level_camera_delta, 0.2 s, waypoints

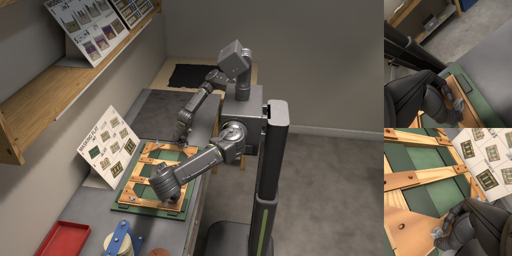R -96 1182 1404, 34 94 7, -92 35 -16, 10, tips 14 8 105, 16 31 94, 4 29 64, -8 28 56, -16 29 50. L -144 1182 980, -34 94 2, -94 -34 8, 13, tips 14 -5 104, 17 -33 94, 4 -29 64, -7 -28 57, -17 -29 51. Base. Camera 1243, -2 60 80, 100 3 0

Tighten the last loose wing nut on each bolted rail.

R505492488499423500504t499497499i501501500r500500500l501500500 L496492511501423500499t499500500i500500500m500500500r500501501l500500500 B500500500
